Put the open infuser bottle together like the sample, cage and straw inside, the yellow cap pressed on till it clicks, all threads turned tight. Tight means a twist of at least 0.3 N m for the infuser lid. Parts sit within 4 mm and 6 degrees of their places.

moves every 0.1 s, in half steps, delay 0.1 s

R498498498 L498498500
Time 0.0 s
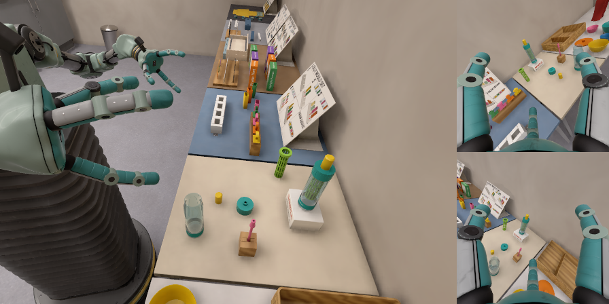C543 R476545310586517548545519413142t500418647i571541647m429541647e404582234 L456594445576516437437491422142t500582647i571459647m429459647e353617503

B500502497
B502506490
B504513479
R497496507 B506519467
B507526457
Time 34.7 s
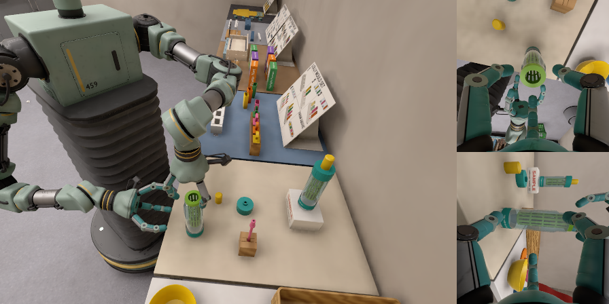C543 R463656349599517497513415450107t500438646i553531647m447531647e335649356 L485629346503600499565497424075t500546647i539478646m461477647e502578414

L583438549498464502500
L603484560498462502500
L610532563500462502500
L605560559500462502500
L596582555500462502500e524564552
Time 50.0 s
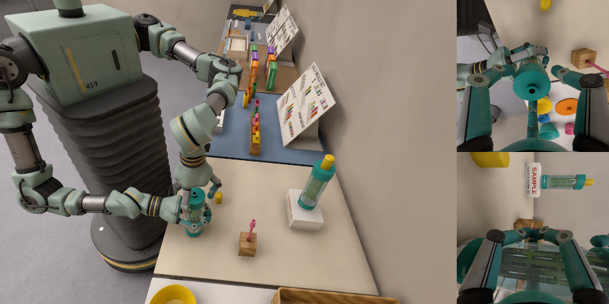C543 R496662349599517497513415450003t500491642i503500638m487508640e367653357 L486635346500600500594500533070t500543646i537479647m463479646e503577414

L498498502500382500500t500496501i495502500m504502501
L498498502500420500500t500489501i489506500m510506501
L498498502500464500500t500488500i489506500m510506500
Lt500497499i496503499m504502499
L500498502500512500500t500489495i483509493m515509493
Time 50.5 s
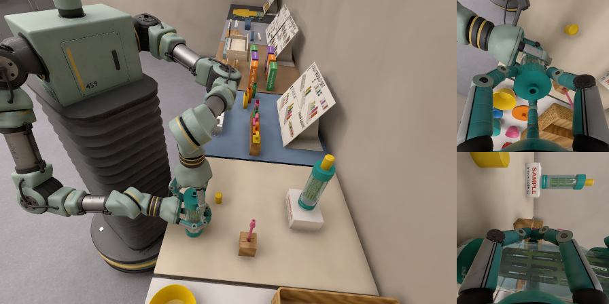C543 R496662349599517497513415450003t500491642i503500638m487508640e367653357 L486635346500600500556500583056t500535647i532482648m469482647e502582414

L500498502500550500500t500478490i469517484m528517485
L500496502500594500500t500472487i464520479m535520480
L501496504500624498500t500473488i465520480m535518481
L501496504500636500500t500474489i466520481
L499494504500636500500
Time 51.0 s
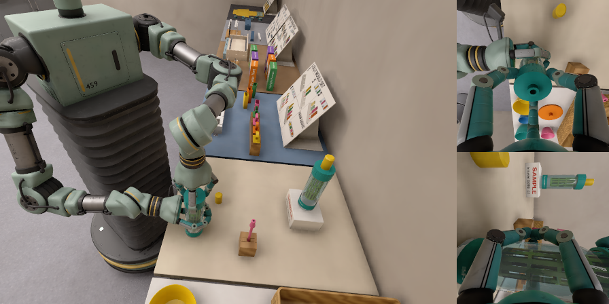C543 R496662349598517497513415450003t500491642i503500638m487508640e367653357 L486636346500600500591500542053t500533645i530482646m469484646e502579414

L498494502500638500500e499476496
L498496502500638500500
L498496502500638498500
L499494504500636498500
L499494504500636498500
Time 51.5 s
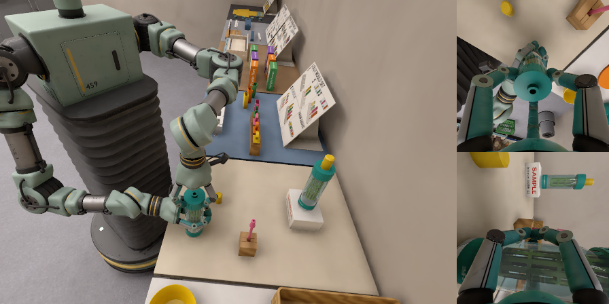C543 R496662349599517497513415450003t500491642i503500638m487508640e367654357 L486636346499600499582500443053t500533645i530483646m469484645e503573414

L501494504502638498500m535516482
L501496504502638498500
L501496504502638498500
L501496504502636498500
L501496504502636498500
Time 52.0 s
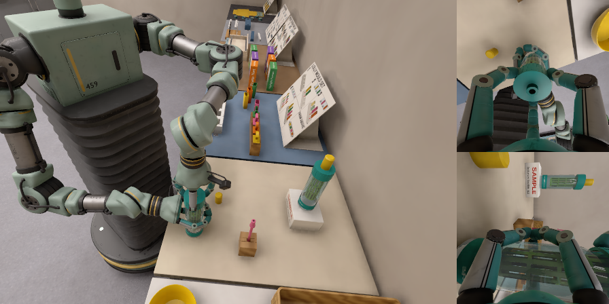C543 R496662349599517497513414450003t500491642i503500638m487508640e367654357 L486636346499600499494499400053t500533645i530483646m470483645e503567414

L501496504499638496500i465521479e495486493
L501496504499638496500
L503496504499638496500
L503496504499636496500
L503496504499636496500
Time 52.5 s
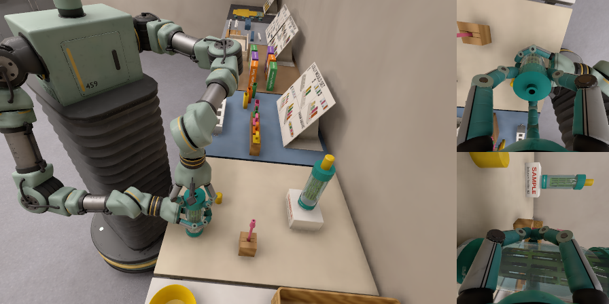C543 R496662349599517497513414450003t500491642i503500638m487508640e368653357 L485636346499600500411499454053t500533645i531483646m470483645e502564414

L502496502499638496500
L502496502499638496500
L502496502499638496500
L502496502499636496500
L502494502499638496500
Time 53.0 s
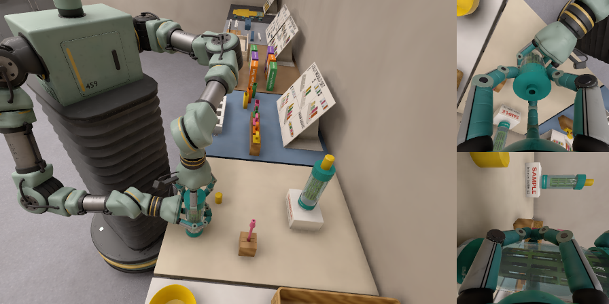C543 R496662349599517497513414450003t500491642i503500638m487508640e368653357 L486636346499600500415499552053t500533645i531483646m470483646e501560413

L500494502499626496500
L500494502500588498500
hold
hold
hold
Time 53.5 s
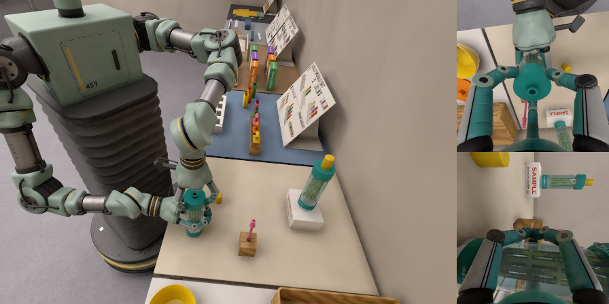C543 R496662349599517497513414450003t500491642i503500638m487508640e367653357 L486637346499600500467499595053t500533645i531483646m470483646e500558412

Lt500476491i465519481m533516483
Lt500488496i482510493m517508494
L500496502500490498500t500501500i500500501m500500501
L500496502500450498500t500502500i501499500m499499500e502514502
L500496502500408498500t500502500i502499500m498499500
L499498504500376498500t500502499i502498499m497499499
L498498502500366500500t500505500i504497500m495498500
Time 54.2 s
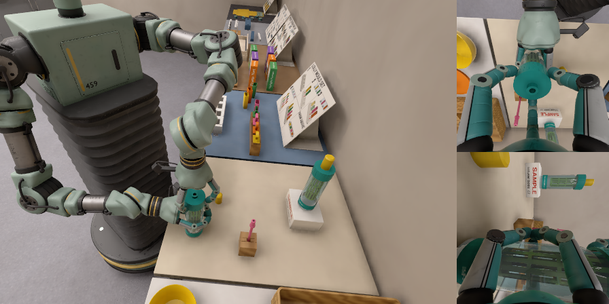C543 R496662349598517497513415450003t500491642i503500638m487508640e367653357 L486636346500600500446500584058t500536646i534482647m469481646e501559412

L498498502500364500500t500506501i503497500
L498498502500364500500m497498500
L499498504500364500500t500502501m498499500
L499498504500362500500
L498498502500362500500
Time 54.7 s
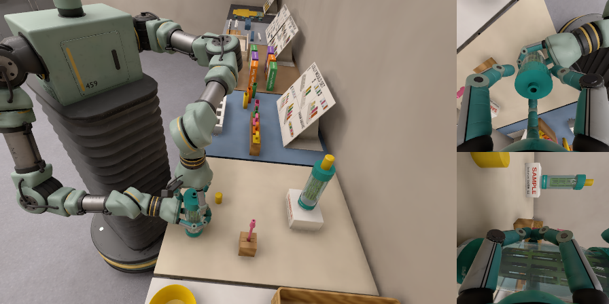C543 R496662349599517497513414450003t500491642i503500638m487508640e367653357 L486636346500600500400500499069t500543646i537479647m464479646e501561413

L498498502500362500500
L498498502500364498500e503526504
L498498502500364500500
L498498502500364500500
L500496502500362500500
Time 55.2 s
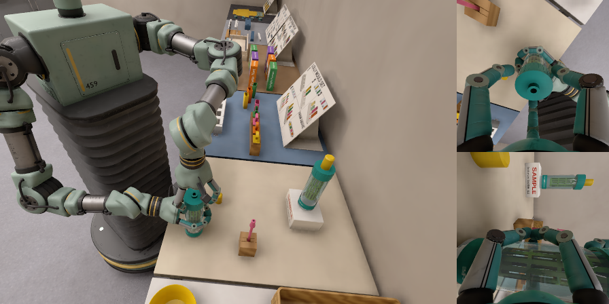C543 R496662349599517497513414450003t500491642i503500638m487508640e367653357 L486636346500600500449500414070t500543647i537479647m463479646e502565413

L499498504500362500500
L499498504500364500500
L498498502500364500500
L498498502500364500500
L498496502500364500500
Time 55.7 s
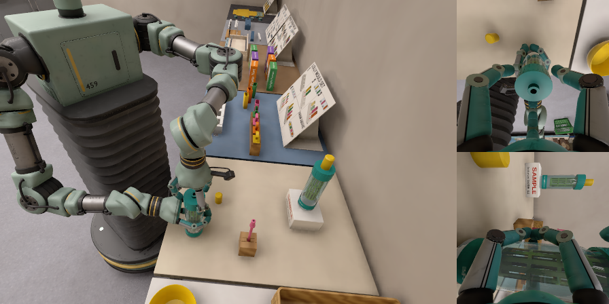C543 R496662349599517497513414450003t500491642i503500638m487508640e367653357 L486636346500600500548500412070t500543647i537479647m463479646e503570414

L498496502500364500500e498530500
L498498502500364500500
L498498502500362500500
L498498502500362500500
L498498502500372500500t500496500i496502500m503502500
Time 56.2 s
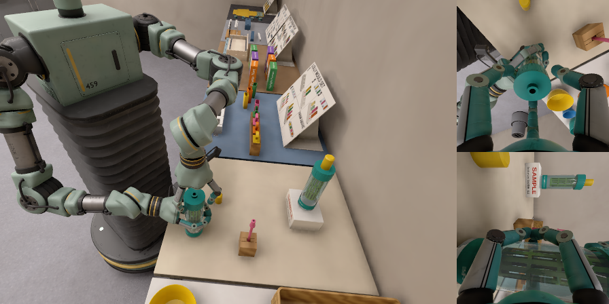C543 R496662349599517497513414450003t500491642i503500638m487508640e367653357 L486636346500600500600500495070t500543647i537479647m463479646e503575414

L498498502500412500500t500488500i489506500m510506500
Lt500488500
Lt500497499i496502499m503502499
Lt500491496i484508494m514508495
Lt500479491i470516486m528516487
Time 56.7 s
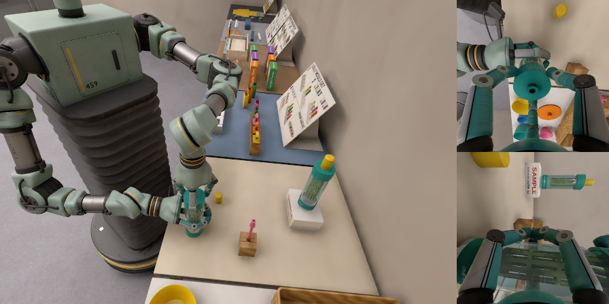C543 R496662349599517497513415450003t500491642i503500638m487508640e367653357 L486636346500600500585500552057t500535647i532482647m468482647e502579414

Lt500472488i463520480m535520481
Li464519480
Lm534520481
hold
L498496502500508500500
L498496502500542500500
L498496502502580502500
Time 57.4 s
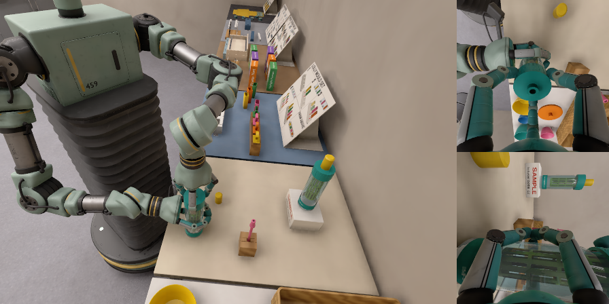C543 R496662349599517497513415450003t500491642i503500638m487508640e367653357 L486636346500600500587500550053t500533645i530482646m469483646e502579414

L498496502500610502500
L498496502500620502500e497484493
L499498504500624500500i467521481m536518481
L499498504500624500500
L499496504500624500500
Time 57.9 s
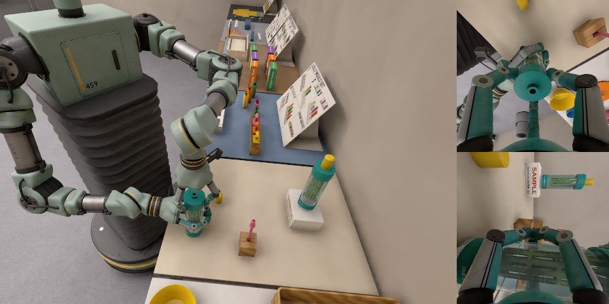C543 R496662349599517497513415450003t500491642i503500638m487508640e367653357 L486637346499600500596501471053t500533645i530482646m469484646e503575414

L499496504500622500500
L499498504500622500500
L499496504500622500500
L499496504500624500500
L501496504502624498500
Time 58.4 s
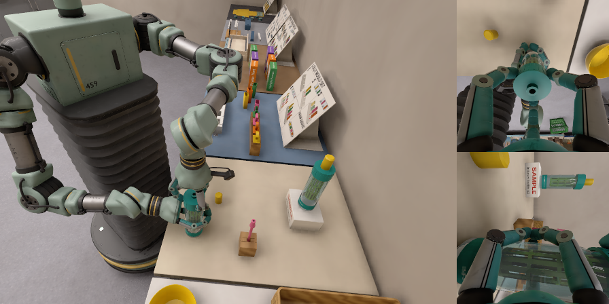C543 R496662349599517497513415450003t500491642i503500638m487508640e367653357 L485637345498600500535500406053t500533645i530482646m469484645e503570414

L501498504500624498500i466521480m536517481
L501498506500624498500
L501496506500622498500
L501496506502622498500
L503498504502622498500
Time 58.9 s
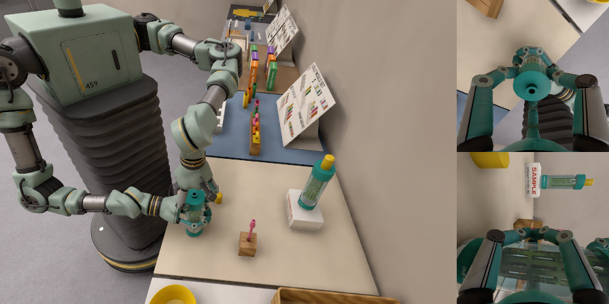C543 R496662349599517497513414450003t500491642i503500638m487508640e367653358 L485637346498600500446499416053t500533645i530483646m470483646e502566414

L503498504500622498500e495492495
L503496504500608498500
L503496504500594498500
L501496504500582498500t500475490i469525480m538514481
R498496502500498500500 L499496504500478500500i472529480m541509480
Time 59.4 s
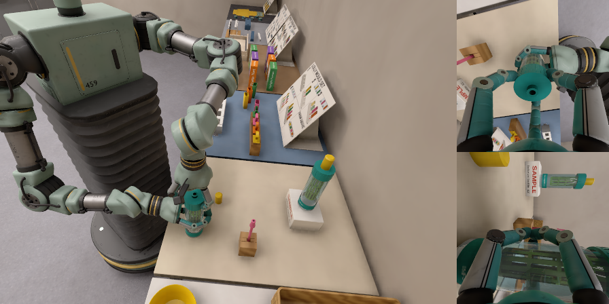C543 R496662349598517495512414450003t500491642i504500638m487508640e368653359 L485637346498600501402498481053t500533645i525477646m466490645e502563413

Li475532480m543505480
L499496504
Li470529480m539509482
Li467527480m535511483
Lt500485496i479515492m520508493
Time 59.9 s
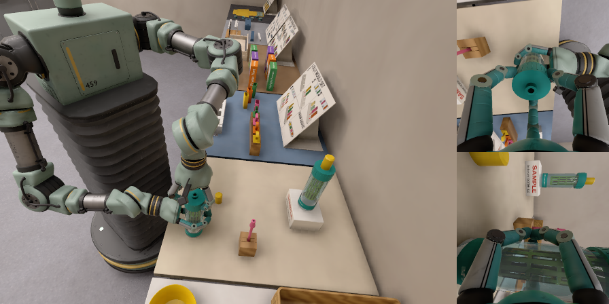C543 R496662348598517496513414450003t500491642i503501638m486507640e368653359 L485637346497600500406497465052t500533645i532481646m472485645e502563413

L500496500500500498500t500499500i498502500m502501500
Lt500501500i501500500m499499500
L500498502500498498500t500502500i502499500m499498500
L498486502t500503500i503499500m498498500
L499460504t500507500i506497500m495495500
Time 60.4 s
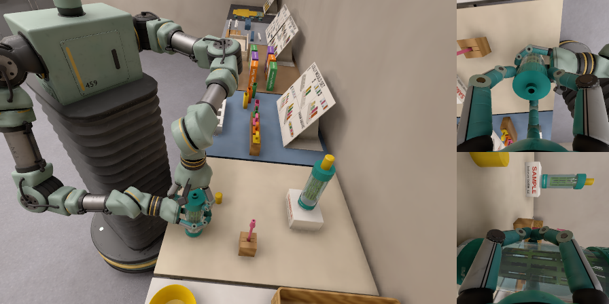C543 R496662349598517497513414450003t500491642i503500638m486507640e367653358 L485637346498600500407498464058t500536646i534480647m468484646e502563413

L508442500496496499500t500510501i506497500m491493500
L528440495491484494500
L549456489486472490500i503499500m495497501
L564472482484464489500t500502500
L570484481482462491500t500492500i493504500m507504500
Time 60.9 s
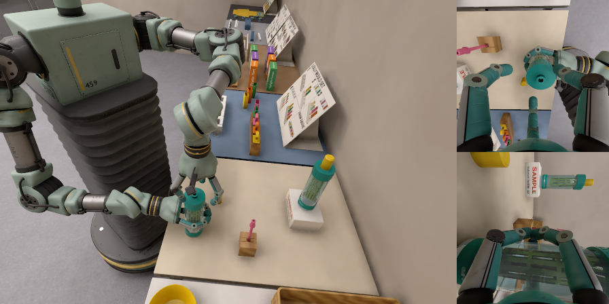C543 R496662349599517497513414450003t500491642i503500638m487507640e367653358 L491627344502600495411499455077t500546647i540477647m459477646e503557415

L573490478480462492500t500488500i490506500m511506500
L574494480478462492500t500488500i489506500m511506500
L573498478478462492500t500488500i489506500m511506500
L572500480476462492500t500488500i489506500m511506500
L574502480477464494500t500497499i496502499m503502499
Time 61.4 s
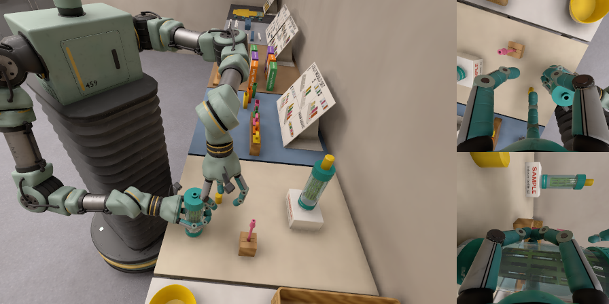C543 R496662349599517496513414450003t500491642i503500638m487507640e367653358 L507626338511598482427496431046t500530647i527484647m472484647e506559419

L572504480475464495500t500488496i485509494m515508494
L572508480475464497500t500497500i496502500m504502500
L566510481477468496500t500491497i488507495m512506496
L552514484479472498500t500502502i503498503m497498503
L535512489485480499500t500503502i504498502m497498502
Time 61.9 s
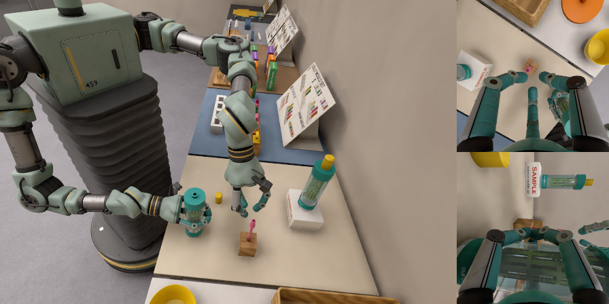C543 R496662349599517496513414450003t500491642i503500638m486507640e367653358 L523628333520593469447484417019t500519644i514492644m485491644e508564421

L518508497
hold
hold
hold
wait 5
L496520503t500497499i498501499m502501499
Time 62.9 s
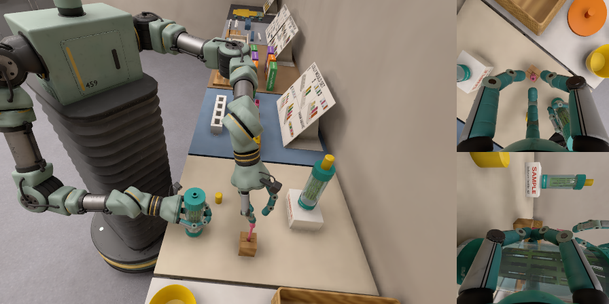C543 R496662349599517497513414450003t500491642i503500638m486507640e367653358 L527629332523591466453480414030t500523647i520489646m481488646e509567422

L496542503t500491497i490506496m510506496
L497558505t500497499i497502499m503502499
L499554504t500491496i489506495m511506495
L499536504t500500501i500500501m500500501
L496518503t500495499i494503498m506504498
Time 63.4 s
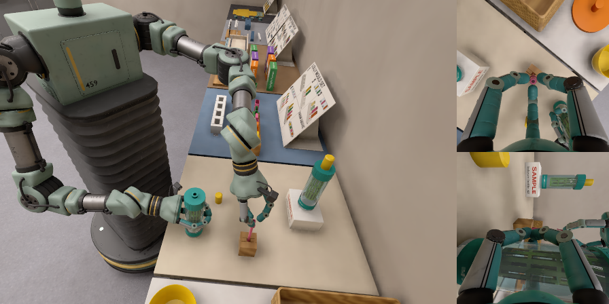C543 R496662349599517496513414450003t500491642i503500638m486507640e367653358 L527639332523591466453480414011t500514644i511494643m489493643e508572421

L496504503t500504502i504498503m495498503
L496502503t500495498i494504497m506504497
Lt500488494i485509491m514508491
Lt500483491i480512486m520511486
Li482510488m518510488
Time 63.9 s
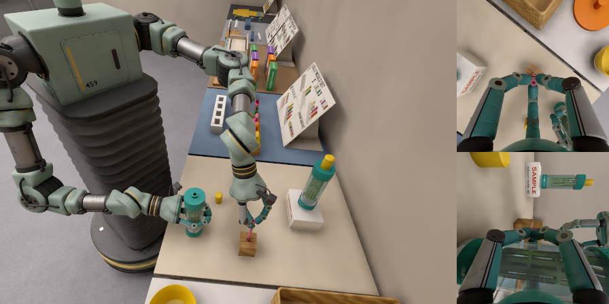C543 R496662349599517496513414450003t500491642i503500638m486507640e367653358 L526641332523591466453480414008t500513644i509495643m490495643e508574421

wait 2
L498470502t500486492
L498440502
L498412502
L494400503e502454502
L481392508500504500500e503446504
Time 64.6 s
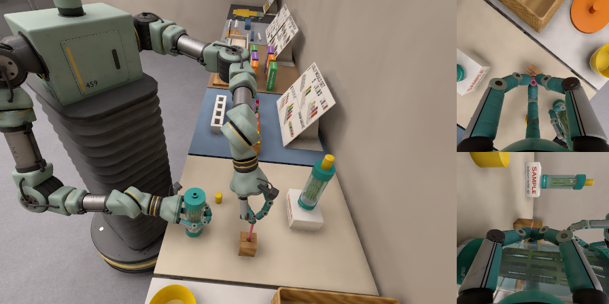C543 R496662349599517496513414450003t500491642i503500638m486507640e367653358 L526633332523591466453480414007t500513644i509494643m491495643e509569422

L464388515502508502500e502434510
L443388523505510503500e500424512
L428394528507512503500e496424511
L414398531507512503500e494430509
L411404533509512502500
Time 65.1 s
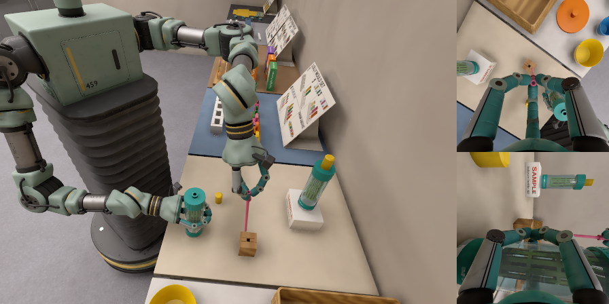C543 R496662349599517496513414450003t500491642i503500638m486507640e367653358 L518610335520592467449481416007t500513644i509494643m491495643e510554425

L405408534509512504500
L403414535509512504500
L397422536507514505500
L397434538507512505500
L413466533505512503500
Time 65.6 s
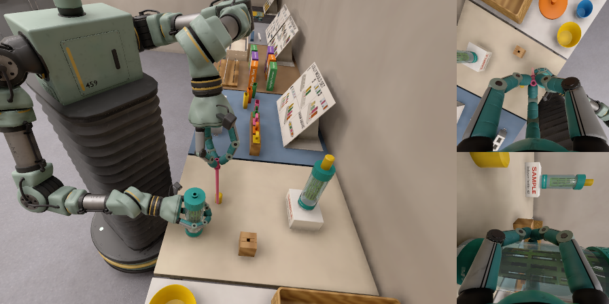C543 R496662349599517497513414450003t500491642i503500638m486507640e367653358 L498591342515594471441485420007t500513644i509494643m491495643e507539427

L433500525505508503500
L462514515
L483510507
L494500503500502502500
L498498502
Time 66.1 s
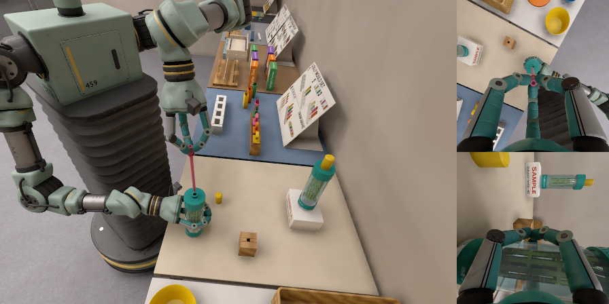C543 R496662349599517497513414450003t500491642i503500638m486507640e367653358 L485589347512595472437486423007t500513644i509494643m491495643e506536427

hold
hold
Li483511488m516510489
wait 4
L501500504
L505502503498500502500
L509504504497500505500
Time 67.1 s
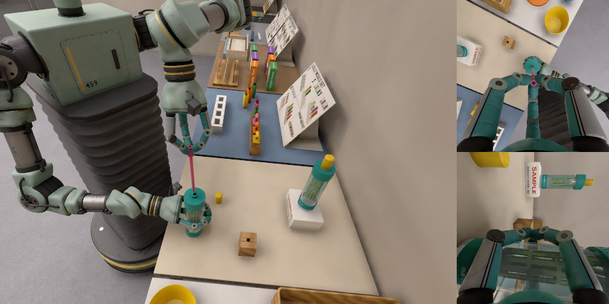C543 R496662349599517496513414450003t500491642i503500638m486507640e367653358 L485589347511596472437485424007t500513644i509495643m491495643e506536428

L511504504
L507506503496500503500
L502508502
L498512502
L498512502
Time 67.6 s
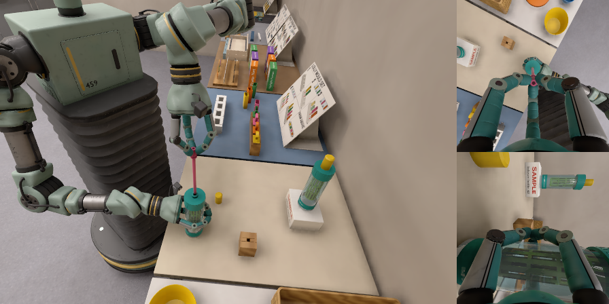C543 R496662349599517496513414450003t500491642i503500638m486507640e367653358 L486591347509595471437482424007t500513644i509495643m491495643e508539429

L498512502
L498512502
hold
hold
L498498502
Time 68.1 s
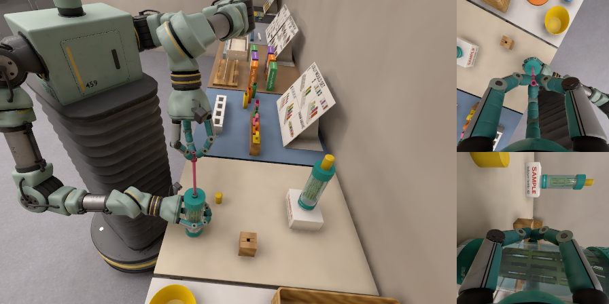C543 R496662349599517496513414450003t500491642i503500638m486507640e367653358 L486594347509595471437482424007t500513644i509495643m491495643e508540429

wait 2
L498526502
L496554503
L496586503
L498600500
L496608503
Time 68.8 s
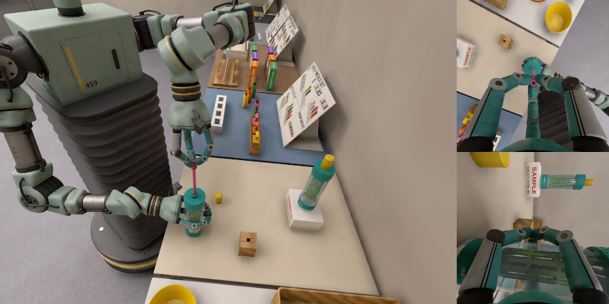C543 R496662349599517497513414450003t500491642i503500638m486507640e367653358 L486602347509595471437482424007t500513644i509495643m491495643e510545428

L496608503
L496594503
L496576503
L498546502
L498522502t500489494i487509491m513507492
